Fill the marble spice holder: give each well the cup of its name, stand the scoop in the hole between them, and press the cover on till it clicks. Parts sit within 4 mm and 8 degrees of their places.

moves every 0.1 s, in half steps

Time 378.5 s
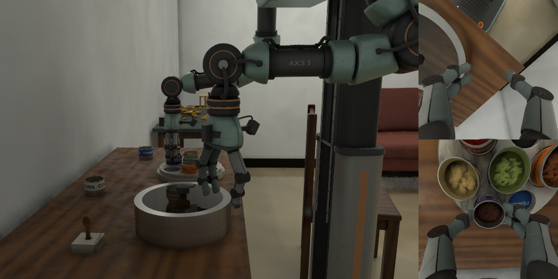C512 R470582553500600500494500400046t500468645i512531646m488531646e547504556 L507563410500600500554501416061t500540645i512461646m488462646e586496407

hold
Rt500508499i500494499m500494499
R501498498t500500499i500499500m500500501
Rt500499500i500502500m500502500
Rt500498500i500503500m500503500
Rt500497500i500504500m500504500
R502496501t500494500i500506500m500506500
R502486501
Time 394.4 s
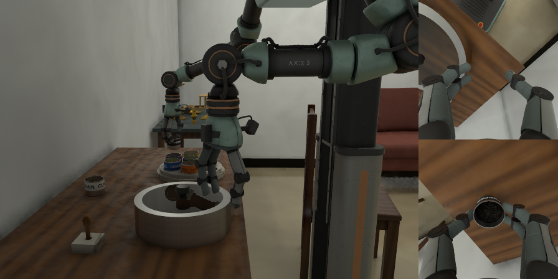C512 R465578612500600500456500410046t500468645i512531646m488531647e535487591 L506563410500600500554500416061t500540645i512461646m488462646e586496407

R537456426500472500500
R543466413500470500500
R542474407500470500500
R543478403500470500500
R545480401500468500500
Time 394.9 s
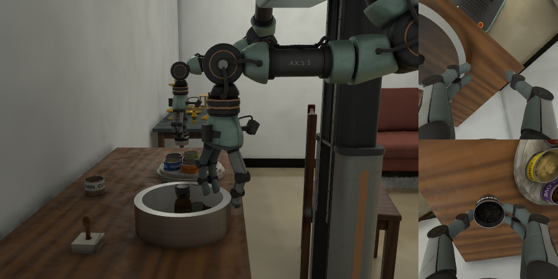C512 R475569590500600501481500402046t500468645i512531646m488531647e550485592 L507563410500600500554500416061t500540645i512461646m488462646e586496407

R545482401498468499500
R543486403498468499500
R545492401498468499500
R546496400500468500500
R547498398500468500500
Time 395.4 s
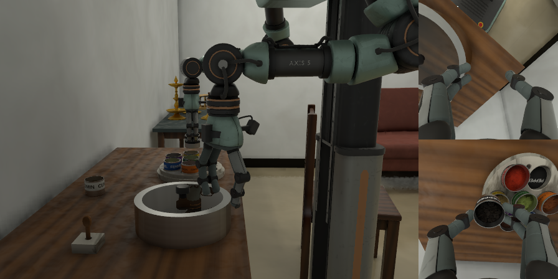C512 R487567565500600500510500401046t500468645i512531646m488531647e563492579 L507563410500600500554500416061t500540645i512461646m488462646e586496407

R546498400500468500500
R546498400498468499500
R542498407498470499500
R535504425500478500500
R524512447500486500500
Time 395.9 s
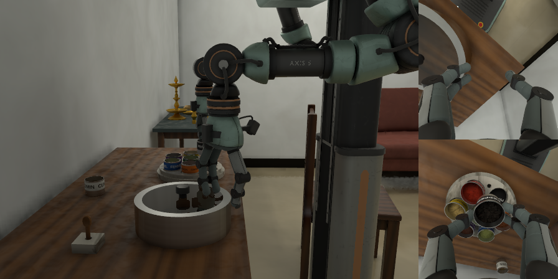C512 R498567541500600500536500407046t500468645i512531646m488531647e576498547 L507563410500600500554501416061t500540645i512461646m488462646e586496407

R513520469
R507524485
R504522495500498500500
R501514498
R500506500
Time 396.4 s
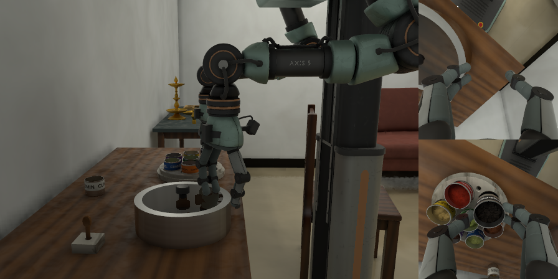C512 R500572536500600500540500408046t500468645i512531646m488531647e577498540 L507563410500600500554501416061t500540645i512461646m488462646e586496407

hold
hold
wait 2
R499500502
hold
hold
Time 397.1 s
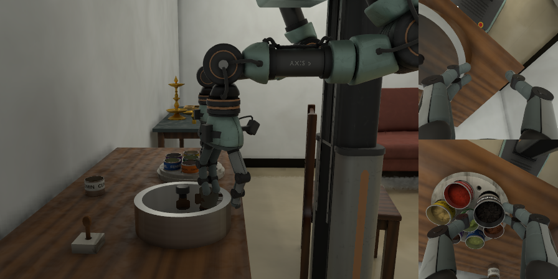C512 R500573536500600500540500408046t500468645i512531646m488531647e577498540 L507563410500600500554501416061t500540645i512461646m488462646e586496407

R502498501
hold
R502502501
R500516500499500502500
R501530498
R501530498497488500500
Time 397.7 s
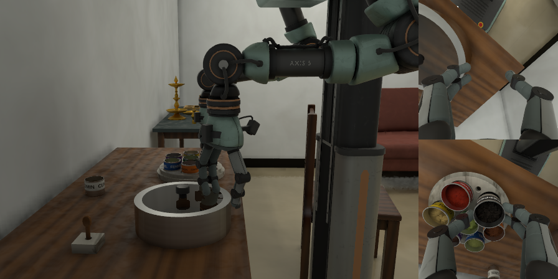C512 R500576536500600500540500408046t500468645i512531646m488531647e577498540 L507563410500600500554501416061t500540645i512461646m488462646e586496407

R500522500497478500500
R500516500500478500500
R500516500500482500500
R500512500
R502508501
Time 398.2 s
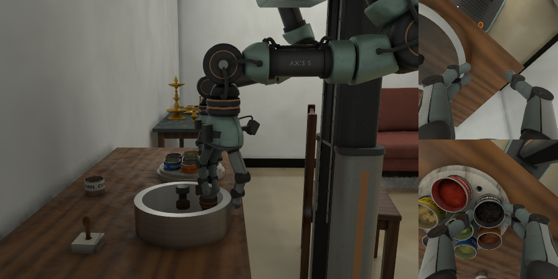C512 R500581536500600499553499415046t500468645i512531646m488531647e575499541 L507563410500600500554501416061t500540645i512461646m488462646e586496407

R500504500
hold
hold
Rt500511498i500491498m500490498 L485500503500504500500t500496500i500504500m500504500
Rt500504499i500497499m500497499 L465500507500510500500t500488500i500512500m500512500
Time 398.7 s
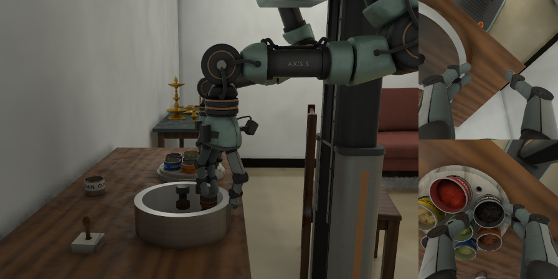C512 R500581536500600499553499415046t500468645i512531646m488531647e575499541 L505563410500600501553501415058t500538645i512463646m488463646e585496408

R500498500t500499500i500501500m500501500 L437502512500518500500
Rt500498500i500502500m500502500 L416504515500524500500t500488500i500512500m500512500
Rt500497500i500503500m500503500 L399504517500528500500t500495500i500504500m500504500
Rt500496500i500504500m500504500 L389504519500530500500t500496499i500503499m500503499
R500490500t500494500i500506500m500506500 L388504520499532502500t500498500i500502500m500503500
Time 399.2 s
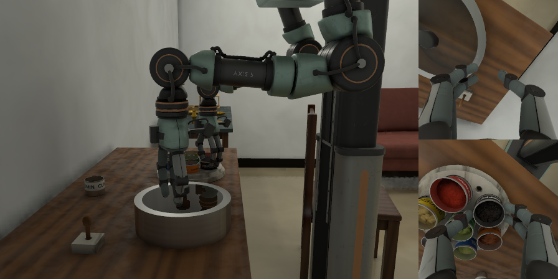C512 R500581536500600499553499415054t500464645i512535646m488535647e575499541 L481564415500600501532501405033t500525645i512475646m488475646e563505416

R502480501 L387504522499534502500t500496500i500504500m500504500
R502464501t500497500i500503500 L390504522500532500500
R503454500503500500500 L387504522500532500500i500504500m500504500
R503454500 L389504519499532502500t500497500i500502500
R501462498 L391504520499532502500t500491497i500506498m500507498
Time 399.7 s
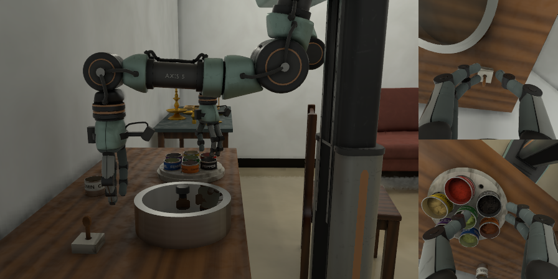C512 R500572536500600500553500415061t500460645i512539646m488539647e578498540 L451566420500600500502500400024t500521645i512479646m488480646e533505423

R501474498 L413508515499524502500t500499500i500501500m500501500
R503484500 L440514512502516501500i500500501
L466522506
L482524503m500498501
L494520500499500502500
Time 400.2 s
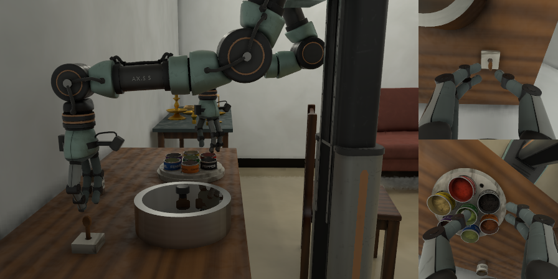C512 R500569536500600500553500415061t500460645i512539646m488539647e578498540 L438571422500600500492500400023t500520645i512480647m488481646e517500424

L500512500
L502506501
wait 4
L501498498
hold
hold
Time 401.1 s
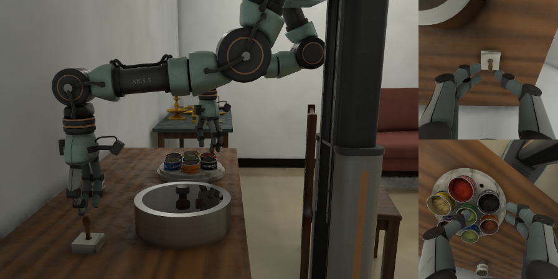C512 R500569536500600500553500415061t500460645i512539646m488539647e578498540 L438573422500600500492500400023t500520645i512480647m488480647e516500424

hold
L503500497
L502504494
L504510493
L502514494
L501520496
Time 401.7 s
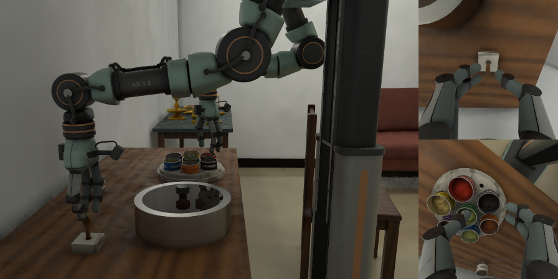C512 R500569536500600500553500415061t500460645i512539646m488539647e578498540 L438575421500600500492500400023t500520645i512480647m488480647e516500423

L503522497
R503498500 L501518498502500501500
L503510500
L503504500
hold
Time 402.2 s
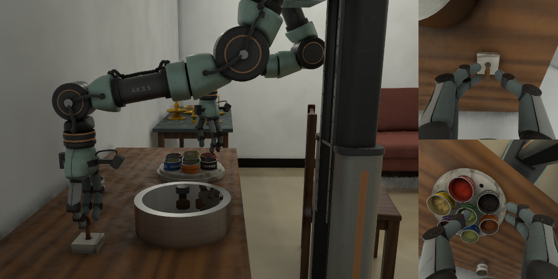C512 R500569536500600500553500415061t500460645i512539646m488539647e578498540 L438579421500600500492500400023t500520645i512480647m488480647e515499422

hold
Lt500497501i500505500m500504500
Lt500496501m500505500
Lt500496500i500505500m500505500
Lt500494500i500506500m500505500
Lt500494500i500505500m500505500
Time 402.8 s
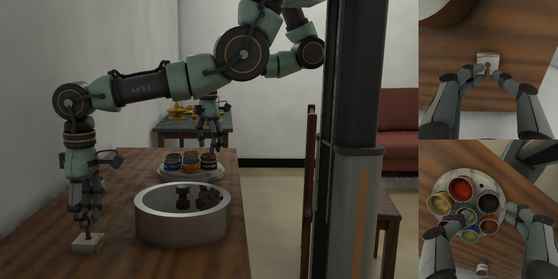C512 R500569536500600500553500415061t500460645i512539646m488539647e578498540 L438579421500600500492500400012t500515646i512486647m488486647e515499422

Li500506500m500505500
Lt500494500i500506500m500505500
Lt500494500i500506500m500506500
Lt500498499i500501499m500501499
Lt500496498i500504498m500503498
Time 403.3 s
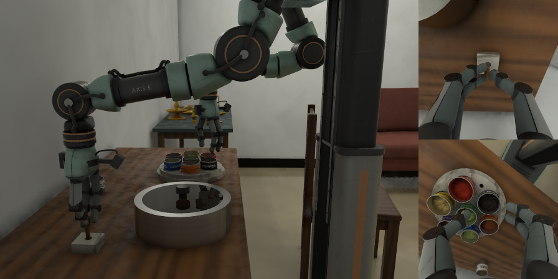C512 R500569536500600500553500415061t500460645i512539646m488539647e578498540 L438579421500600500492500400004t500511647i512490647m488489647e515499422

L503498500t500494496i500505497m500504497
L500486500
L501472498t500494497m500505499
L503466500500510500500i500505498
L506466500500522500500
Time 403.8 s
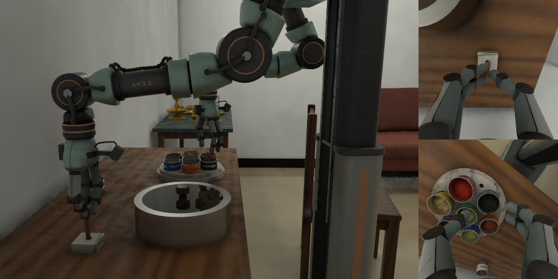C512 R500569536500600500553500415061t500460645i512539646m488539647e578498540 L438574421500600501487500401003t500510645i512490647m488490647e517500422

L507466498500530500500
L511468496500534500500
L515470495500538500500
L518474491500538500500
L521474491498538499500
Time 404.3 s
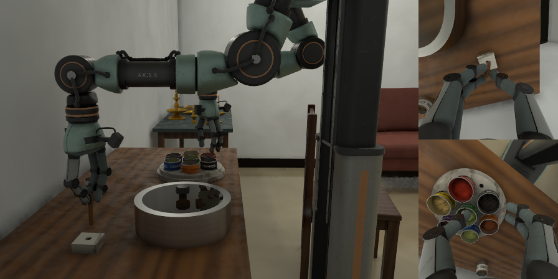C512 R500569536500600500553500415061t500460645i512539646m488539647e578498540 L442566419500600500456500410003t500510645i512490647m488490647e521501422

L523478491498536499500
L523478491500536500500
L526480488500536500500
L523480491500532500500
L522484493500528500500
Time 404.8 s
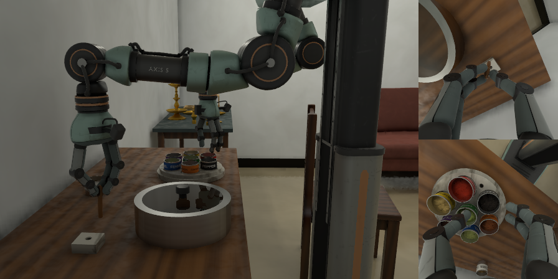C512 R500569536500600500553500415061t500460645i512539646m488539647e578498540 L447561417500600500431500428003t500510645i512490647m488490647e526503421

L515486495500524500500
L512490495501518498500
L508492497501512498500
L507494498500508500500
hold
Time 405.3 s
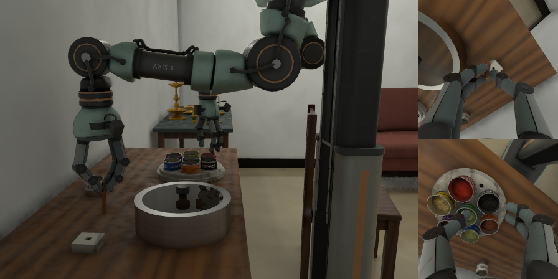C512 R500569536500600500553500415061t500460645i512539646m488539647e578498540 L450559416500600500422501437003t500510645i512490647m488490647e529504419

hold
L503498500
hold
hold
B497496496
B492489489
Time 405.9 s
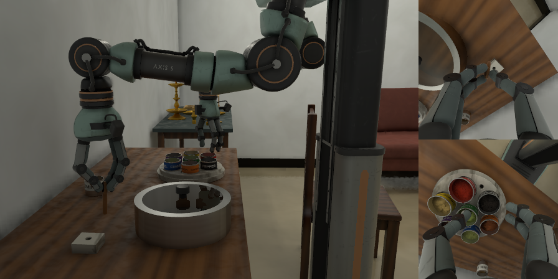C512 R501569537500600500553500415061t500460645i512539646m488539647e579498540 L449560417501600501422501438003t500510645i512490647m488490647e529504420

B485480480
B478471472
B473465466
B468459460
B463453454
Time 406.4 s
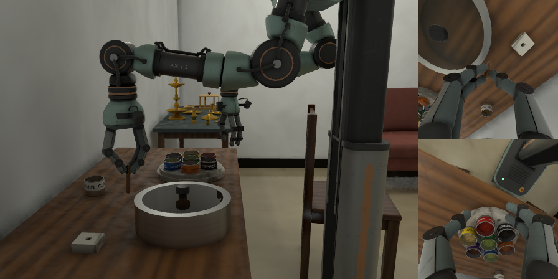C512 R521569562500600500542500409062t500460645i512539646m488539647e596497554 L456559449501600501415501447003t500510645i512490647m488490647e534504439

B459449449
B458448447
B456445444
B455444444
B456445445
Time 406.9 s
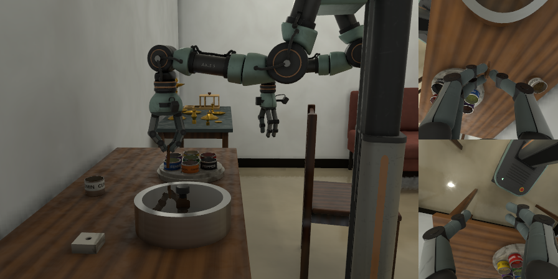C512 R560569597500600500524500403062t500460645i512539646m488539647e632497574 L475559498501600500406501465003t500510645i512490647m488490647e549504473

Lt500495498m500505497 B459449448
B460450449
R497498495503500499500 B464454454
B468460460
B474467467
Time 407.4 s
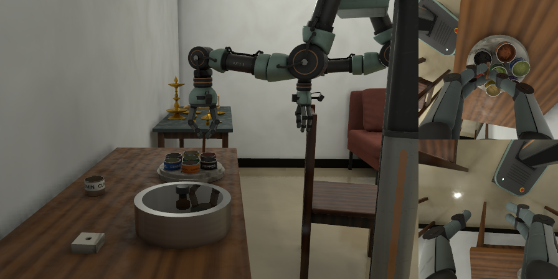C512 R599569620500600500507500400062t500460645i512539646m488539647e667498585 L498559537500600500402500481003t500510645i512490647m488490646e568504501

B480474474
B486481481
B493490490
hold
hold
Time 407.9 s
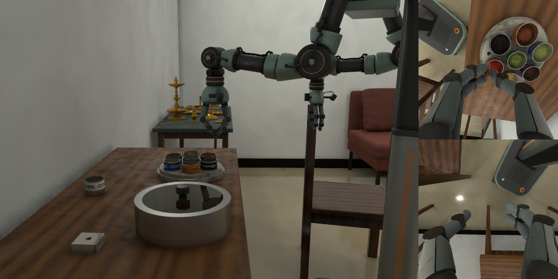C512 R610569625500600500502500400062t500460645i512539646m488539647e679498587 L506559547500600500401500486003t500510645i512490647m488490646e575504510

hold
hold
hold
hold
L504500499500504500500
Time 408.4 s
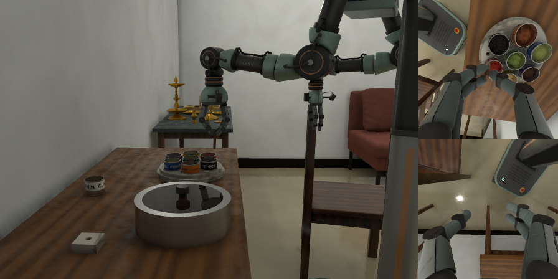C512 R610569625500600500502500400062t500460645i512539646m488539647e679498587 L505559547501600500401501486003t500510645i512490647m488490646e575504509

L503504496500510500500
L503508494500518502500
L507512493500522502500
L510520491
L512526490
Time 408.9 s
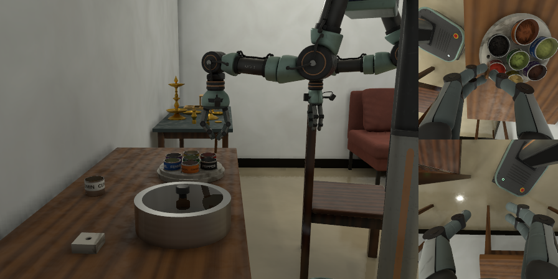C512 R610569625501600500502500400062t500460645i512539646m488539647e679498587 L506563545500600500400500499003t500510645i512490647m488490646e576504509

L507524493
L505516497
hold
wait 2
L502498500
L500498500500502500500
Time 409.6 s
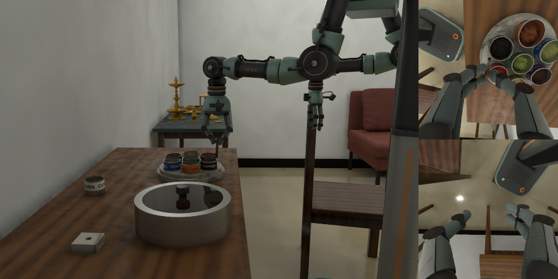C512 R610569625501600500502500400062t500460645i512539646m488539647e679498587 L507566545500600500400500499003t500510645i512490647m488490646e577505508

L494502499501502494500
L489504496502500488500t500494498m500504499
L489510496
L494518497501500496500
L502528498
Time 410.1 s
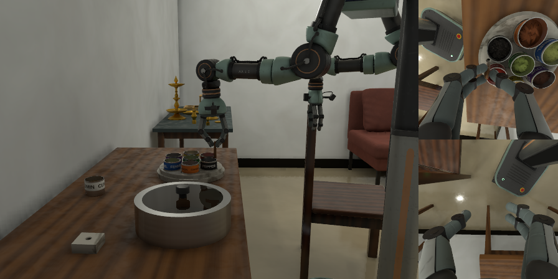C512 R610569625501600500502500400062t500460645i512539646m488539647e679498587 L505569545506600501400506499003t500510646i512490647m488490646e572503508

L504532501
L504530501
L502524500
L500514500
L500508500
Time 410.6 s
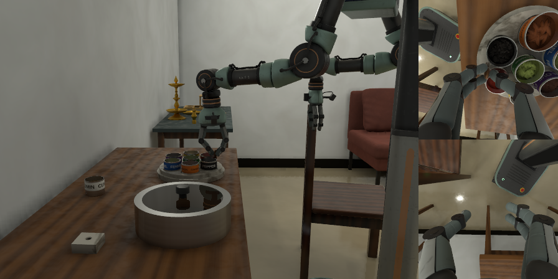C512 R610569625500600500502500400062t500460645i512539646m488539647e679498587 L505576545506600501400506499003t500510646i512490647m488490646e571503508

hold
hold
hold
hold
Lt500496499i500504499m500503499
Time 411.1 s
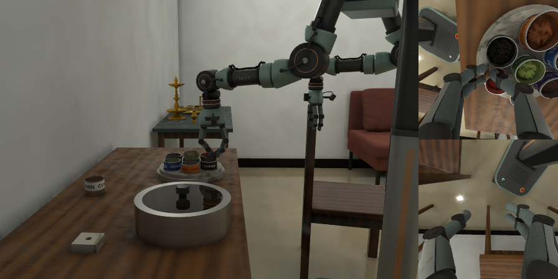C512 R610569625500600500502500400062t500460645i512539646m488539647e679498587 L505577545506600501400506499003t500510646i512490647m488490646e571503508

L502496498t500499500i500501500m500501500
Lt500501500i500499500m500499500
Lt500502500i500498500m500498500
Lt500503500i500496500m500496500
L502496500t500504500i500495500m500495500
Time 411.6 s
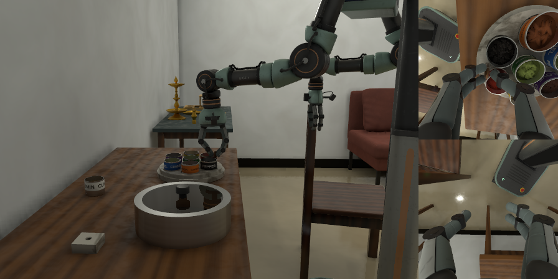C512 R610569625500600500502500400062t500460645i512539646m488539647e679498587 L505576545506600501400506499007t500513646i512488647m488488647e571503508

L502486500t500509500i500492500m500492500
L500472498
L499456492500498500500
L499448480498494500500t500502499
L494458454498492502500
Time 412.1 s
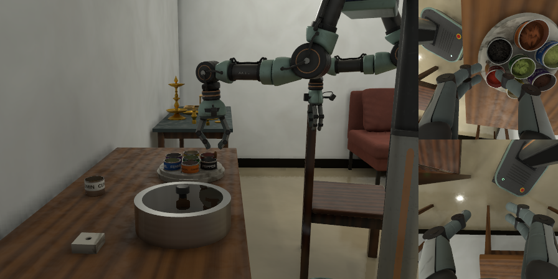C512 R610569625501600500502500400062t500460645i512539646m488539647e679498587 L505568543506600500400506497024t500521646i512481647m488480647e572504506

L488474429500490502500
L484486406500488502500
L482490393500486502500
L479492387500486502500
L479492387500486500500
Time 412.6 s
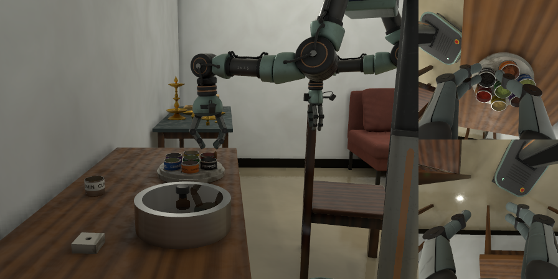C512 R610569625501600500502500400062t500460645i512539646m488539647e679498587 L500564519504600500401504487024t500521645i512480647m488480647e569502485

L482492389500486500500
L482490389500486502500
L482492391500486502500
L480492389498486502500
L481492387498486502500
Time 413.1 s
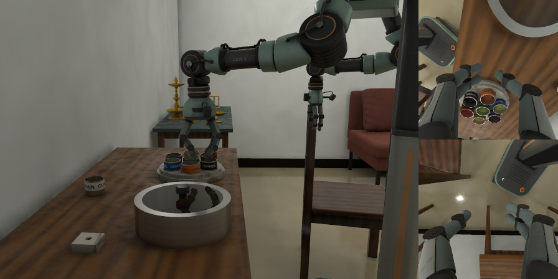C512 R610569625500600500502500400062t500460645i512539646m488539647e679498587 L495563490503600500403503474024t500521645i512480647m488480647e565490460

L480490391499486504500
L480490389499486504500
L482490391500486502500
L482490391500486502500
L483492396500488502500
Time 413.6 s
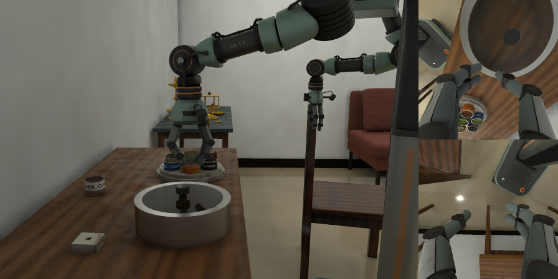C512 R610569624501600501502501400062t500460645i512539646m488539647e679498587 L489561461501600500408501462024t500521645i512480647m488480647e562476445

L486500416500490502500
L492508442
L495516467
L499520484
L501520494
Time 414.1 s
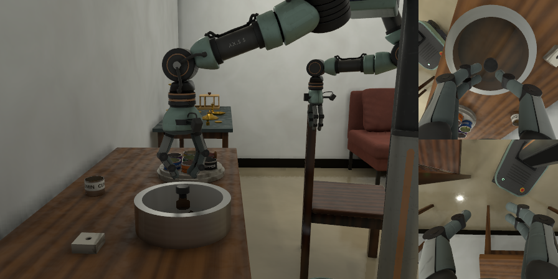C512 R610569624501600501502501400062t500460645i512539646m488539647e679498587 L486564447500600500409501458024t500521645i512480647m488480647e559474445

L500512498498498502500
L502504500
L504500503500500500500
hold
hold
